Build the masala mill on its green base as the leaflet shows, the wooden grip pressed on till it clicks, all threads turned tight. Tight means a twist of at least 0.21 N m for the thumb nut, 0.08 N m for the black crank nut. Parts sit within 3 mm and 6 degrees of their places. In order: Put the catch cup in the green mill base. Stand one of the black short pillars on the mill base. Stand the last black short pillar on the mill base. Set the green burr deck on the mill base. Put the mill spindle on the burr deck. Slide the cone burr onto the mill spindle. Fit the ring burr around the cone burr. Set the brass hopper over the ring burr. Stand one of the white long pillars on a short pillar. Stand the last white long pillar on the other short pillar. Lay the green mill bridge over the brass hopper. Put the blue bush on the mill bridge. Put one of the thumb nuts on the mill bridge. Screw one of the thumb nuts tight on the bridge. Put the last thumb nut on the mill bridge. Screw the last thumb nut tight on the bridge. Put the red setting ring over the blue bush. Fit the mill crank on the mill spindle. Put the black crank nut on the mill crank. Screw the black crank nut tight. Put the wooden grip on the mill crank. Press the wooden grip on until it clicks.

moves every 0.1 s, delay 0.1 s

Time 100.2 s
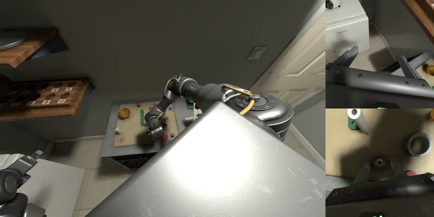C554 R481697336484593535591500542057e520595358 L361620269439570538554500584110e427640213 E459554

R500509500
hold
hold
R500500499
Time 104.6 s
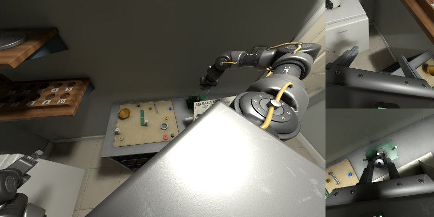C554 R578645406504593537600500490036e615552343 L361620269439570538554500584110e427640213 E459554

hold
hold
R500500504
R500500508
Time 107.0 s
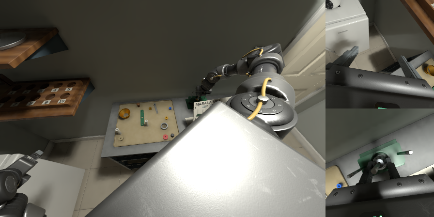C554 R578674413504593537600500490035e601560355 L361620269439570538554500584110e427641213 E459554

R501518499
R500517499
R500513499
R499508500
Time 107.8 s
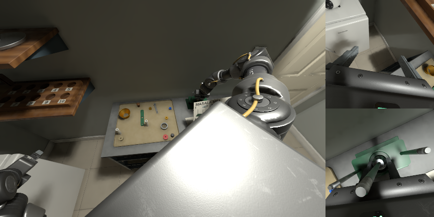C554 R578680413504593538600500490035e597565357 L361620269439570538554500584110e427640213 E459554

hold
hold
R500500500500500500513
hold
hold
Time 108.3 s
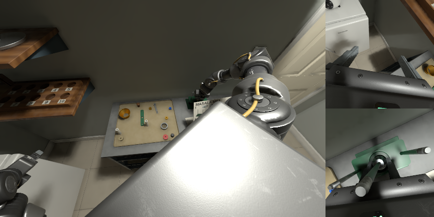C554 R578681413504593537600500490048e597565357 L361620269439570538554500584110e427641213 E459554

hold
R500500499
R500494497
R499487494
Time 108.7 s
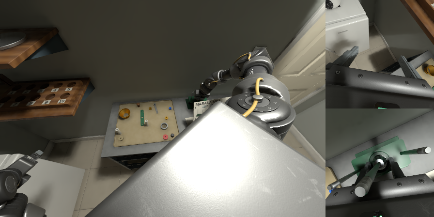C554 R578680412504593537600500490048e598564356 L361620269439570538554500584110e427640213 E459554

R497473489
R495462484
R490454478500499500500
R482453476500499500504
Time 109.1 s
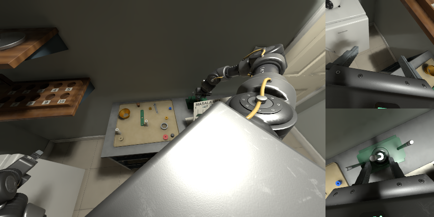C554 R576667406504593538600500491048e606558351 L361620269439569538554500584110e426640213 E459554

R470459476500498500500
R458470478500498500507
R448486481499497500500
R443499484499497500504e467505526
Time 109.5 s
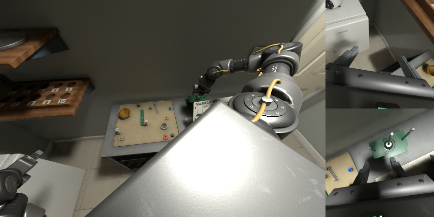C553 R561654398502592538600500494055e607555350 L360619269439569538554500584110e426641213 E459554

R443508483499497500500e460506530
R444509478500497500504
R448509472500497500500
R450509467500496500503
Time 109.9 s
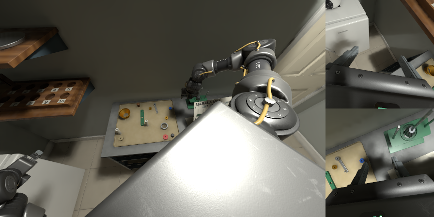C554 R540657389501593538600500498063e591558361 L361619269439570538554500584110e427640213 E459554

R453509463500496500500
R455509460500497500504
R458508458500497500500e442513517
R460509456499497500503e436514513
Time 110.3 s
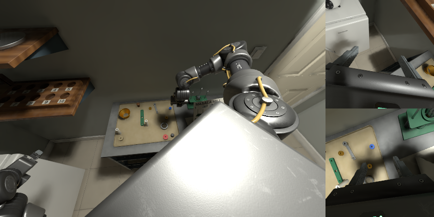C554 R522661374499592538600500502070e571564369 L361619269439570538554500584110e426640213 E459554

R462513456499497500500e434518509
R464520457500497500500e432525503
R469531463
R474541470500498500500
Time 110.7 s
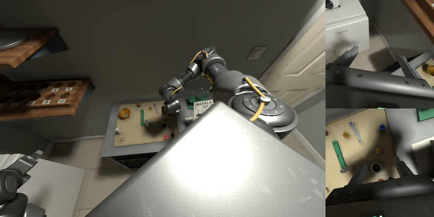C554 R507669358497592538600500507073e545573371 L361620269439570538554500584110e427641213 E459554

R483548480
R490547489500499500503
R497537496
R499525499
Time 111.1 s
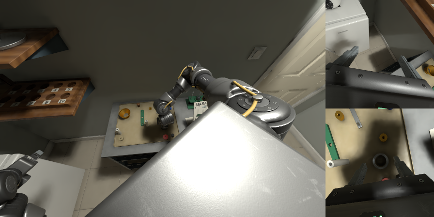C554 R502687352498592538600500508076e539587366 L361620269439570538554500584110e427641213 E459554

R501512500
R500504500
hold
hold
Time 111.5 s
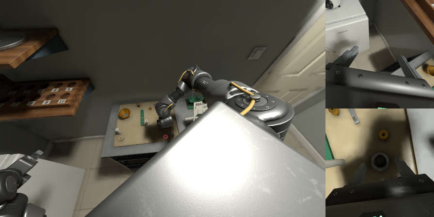C554 R502690352497592538600500508076e539589365 L361620269439570538554500584110e427641213 E459554

hold
hold
R500500500
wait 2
R500504500
R500509500
R500515500e499506498
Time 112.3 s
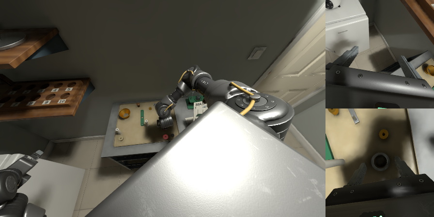C554 R502691352497593538600500508076e540590365 L361620269439570538554500584110e427641213 E459554

R500517500e498507497
R500516500
R500512499499500500500
R500506499
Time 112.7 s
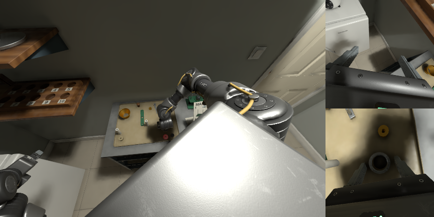C554 R502697352497593538600500508076e539592363 L361620269439570538554500584110e427640213 E459554

hold
R500500500
R500500500500500500468
hold
hold
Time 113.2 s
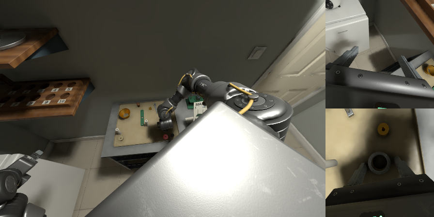C554 R502698352497593537600500508070e539592363 L361620269439570538554500584110e427640213 E459554

hold
hold
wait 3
R500493500
R501485501
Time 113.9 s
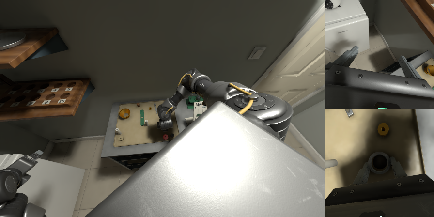C554 R502698352497593537600500508055e539592363 L361620269439570538554500584110e427641213 E459554

R506471506
R514460511500501500500
R522453518500502500500
R528454522500503500500e534462513
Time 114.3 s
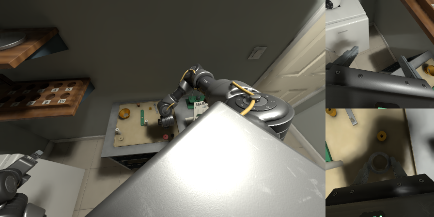C554 R506686355497593537600500507055e547583368 L361620269439570538554500584110e427640213 E459554

R531454525e540460509
R531455525501502500500e543460506
R531454525501503500500
R532455525500503500500
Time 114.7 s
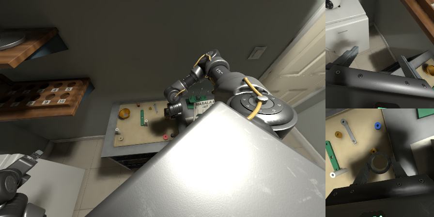C554 R518667364498593537600501504055e564567370 L361620269439570538554500584110e427640213 E459554

R533458526500503500500
R536461529
R539465531500503500500
R541470533500503500500
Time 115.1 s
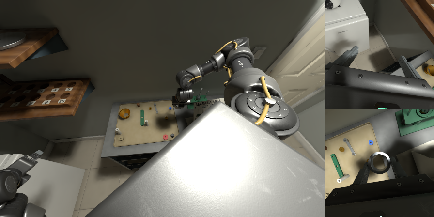C554 R531651375499593537600501501055e587556364 L361620269439570538554500584110e427641213 E459554

R543476534501503499500
R544481535501503499500
R545486537501503500500
R546491538500503500500
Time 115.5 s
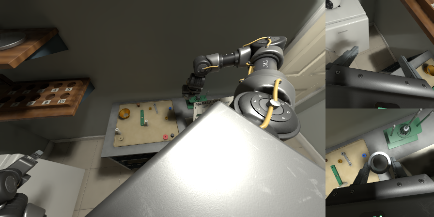C554 R548642389501593537600500496055e604552353 L361620269439570538554500584110e427641213 E459554

R548496538500503500500
R547500537
R544504534501502500500
R539505531501502500500
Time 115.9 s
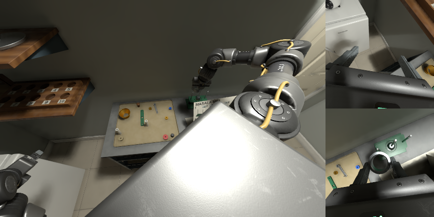C554 R567641404502593537600500493055e612552346 L361620269439570538554500584110e426641213 E459554

R529504524501502500500
R519503515
R508501507
hold
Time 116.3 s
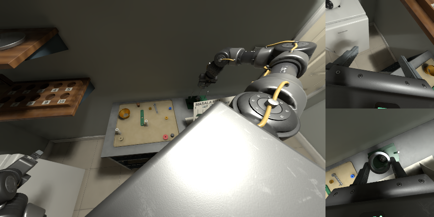C554 R578643412503593537600501491055e613552345 L361620269439570538554500584110e426640213 E459554

hold
hold
R500499499
hold
R500503499500500499500
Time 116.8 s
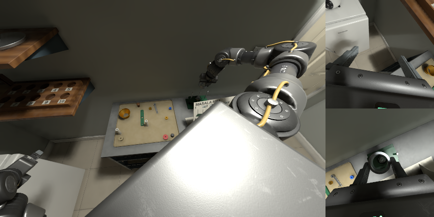C554 R578643412503593537600501491055e613552345 L361620269439570538554500584110e427640213 E459554

R499507500
R499514500
R499521500
R500530499
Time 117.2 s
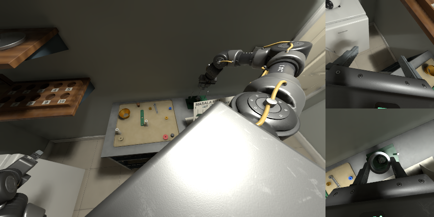C554 R578649413504593537600500491055e611553347 L361620269439570538554500584110e427640213 E459554

R500536499
R500539499e484507515
R500540499e480509516
R500539500e480511515
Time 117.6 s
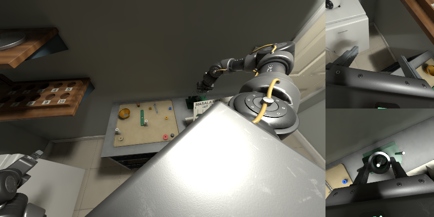C554 R578664413504593537600500491055e605556352 L361619269439570538554500584110e426640213 E459554

R500538499e481518512
R500532499e486519508
R500525499
R500516499
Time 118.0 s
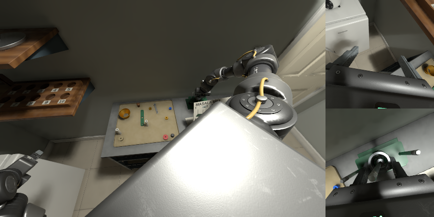C554 R578677413504593537600500491055e598563356 L361619269439570538554501584110e426640213 E459554

R500508499
R500503499
hold
hold
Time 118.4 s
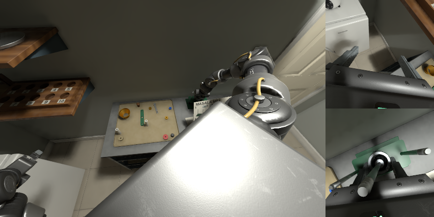C554 R578680413504593537600500491055e597564357 L361619269439570538554500584110e426640213 E459554

hold
R500500500500500500513
hold
hold
hold
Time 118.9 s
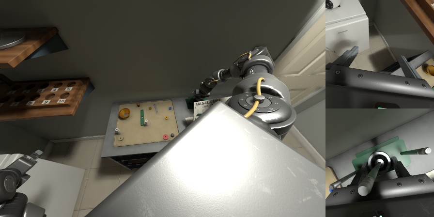C554 R578680413504593537600500491068e597564357 L361619269439570538554500584110e426640213 E459554

R500500499
R499497494
R498492488
R491483478500499500500
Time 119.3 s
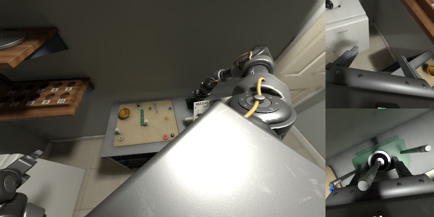C554 R578679410504593537600500491068e599563356 L361619269439570538554500584110e427640213 E459554

R482477471500497500500
R466474475500493500500
R453476485499490500500
R443480496499488500500
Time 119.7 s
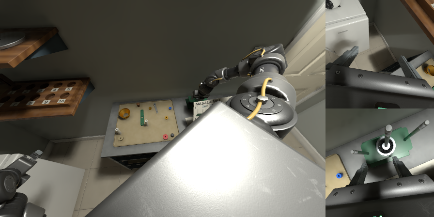C553 R566669402500593537600500499068e603559354 L360619269439569538554500584110e426640214 E459554

R441485502500488500500
R440490504500488500500
R440494504500487500500e465502521
R440500503500487500500e458504522
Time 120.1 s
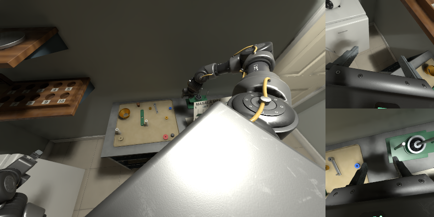C554 R543665402494593537599500516068e592560360 L361619269439570538554500584110e427640213 E459554

R439505503500487500500
R440510502500487500500
R440513504500487500500
R442516503500487500500
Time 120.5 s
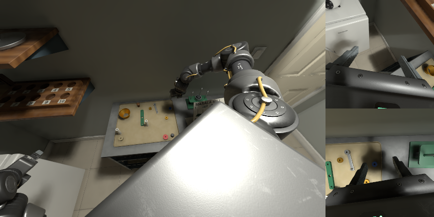C554 R519669404488593535594499534068e574564368 L361620269439570538554500584110e427640213 E459554

R444517503500488500500
R447517502500488500500
R453517502500490500500
R464513501500492500500
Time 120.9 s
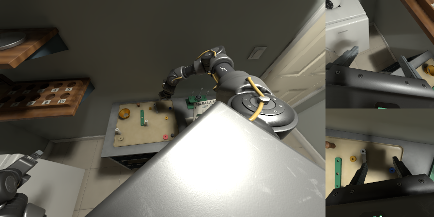C554 R498676405483593532588499548068e556570371 L361620269439570538554500584110e427640213 E459554

R477509501500495500500
R490504500
hold
hold
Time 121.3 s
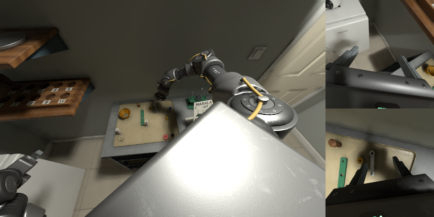C554 R491678405482593531585499552068e550573371 L361620269439570538554500584110e427640213 E459554

hold
R500500500
B500500504
B500500515
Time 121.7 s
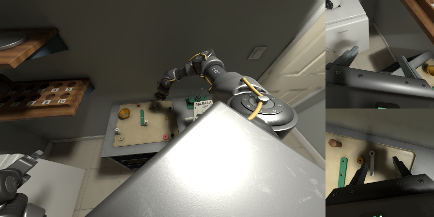C554 R491678405481593532585499552068e550572371 L361620269439570538554500584110e427640213 E459554

B500500531
R498499499 L499500498 B500500547
R497499499 B500500560
R496499499500499500500 L498501497 B500500568
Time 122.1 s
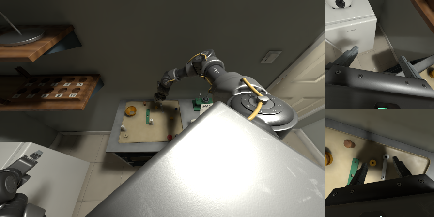C554 R491678405481593532585500552068e550573370 L360619269439570538554501584110e426640213 E459554

B500500570
B500500570
B500500565
B500500557
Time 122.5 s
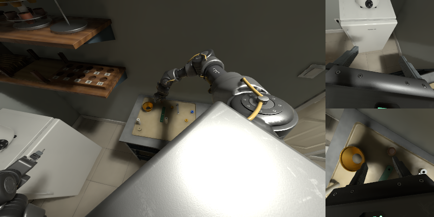C554 R491678405481593531585500553068e550573371 L361620269439570538554500584110e427641213 E459554

L500500500 B500500544
R501500500 L500500501 B500500529
R502500500 B500500514
R504500501 L502499502
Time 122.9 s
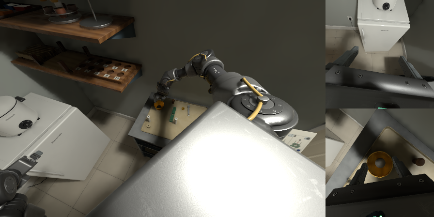C554 R491678405481593531585499553068e551573371 L361620269439570539554500584110e428641213 E459554

hold
hold
R499500499
R498500499500501500500
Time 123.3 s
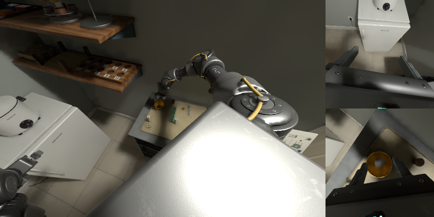C554 R491678405481593531585500553068e550572370 L361620269439570538554500584110e426641213 E459554

hold
hold
hold
R501503499496500498509
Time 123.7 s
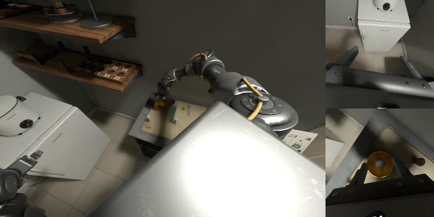C554 R491678405481593531585500552068e550573371 L361620269439570538554500584110e427641213 E459554

R500506497491500495532
R500511495484500490500
R500514494479500487527
R500512494480500488500
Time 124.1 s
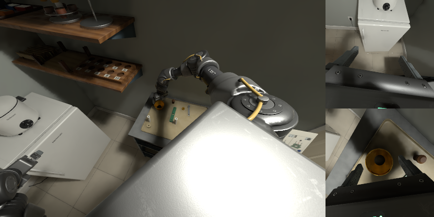C554 R491682404492599513585500552109e538574370 L361620269439569538554500584110e426641213 E459554

R500508495486500491500
R500503497493500495500
hold
hold
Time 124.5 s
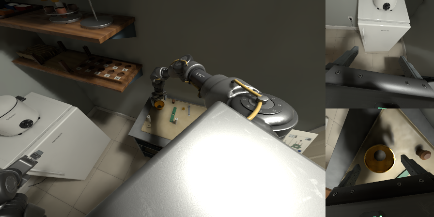C554 R492684402500600500585500552110e527577368 L361620269439570538554500584110e427641213 E459554

hold
hold
R500503500
R501507499
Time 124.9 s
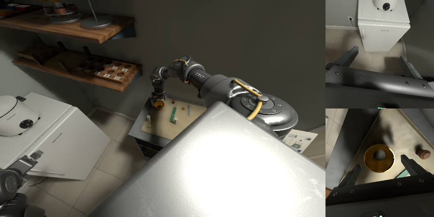C554 R492684402500600500585500552110e527577367 L361620269439570538554500584110e427641213 E459554

R501512498
R501515498
R500514498
R499510499
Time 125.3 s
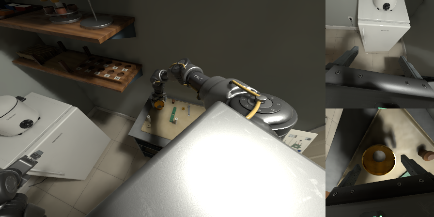C554 R492690402500600500585500552110e525582366 L361620269439570538554500584110e427641213 E459554

R500505500
hold
R500500500
R500500500500500500470
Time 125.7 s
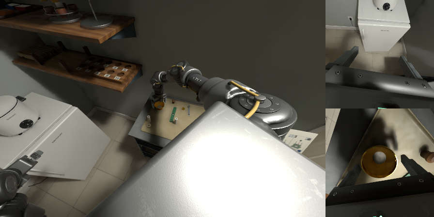C554 R492691402500600500585500552110e524583365 L361620269439570538554500584110e427641213 E459554

hold
hold
hold
hold
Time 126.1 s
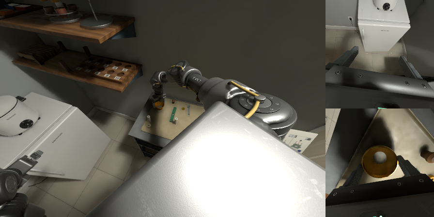C554 R492691402500600500585500552091e524583365 L361620269439570538554500584110e427641213 E459554

hold
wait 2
R502494496
R504488492
R506477486
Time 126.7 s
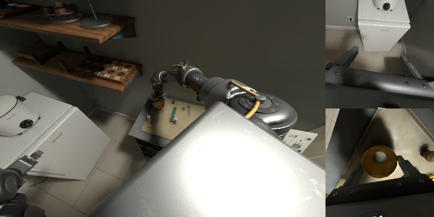C554 R493689400500600500585500552091e527581366 L361620269439570538554500584110e427640213 E459554

R508469480
R507470482
R506479487
R503490493
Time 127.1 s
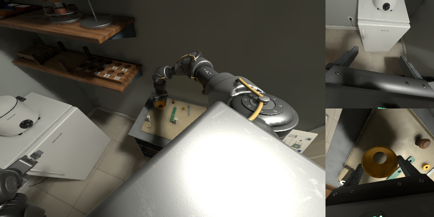C554 R495679394500600500585500552091e538573371 L360620269439569538554500584110e426641213 E459554

hold
hold
hold
hold
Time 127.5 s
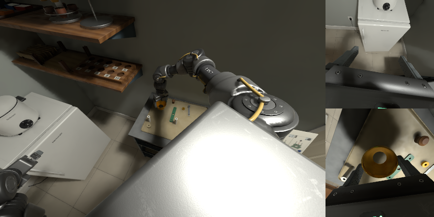C554 R495679393500600500585500552091e539572370 L361620269439570538554500584110e427640212 E459554

hold
B500500499
B500500491
B500500475
